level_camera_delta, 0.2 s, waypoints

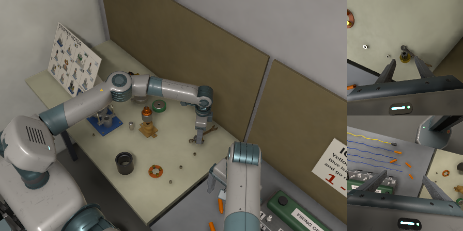R 174 886 404, 0 100 0, -72 0 69, 128. L 130 1143 858, 0 100 0, 16 0 99, 66. Base. Camera 1202, 0 76 65, 100 -1 0

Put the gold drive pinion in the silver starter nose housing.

R500500500 L500529501500501500500 B500500500
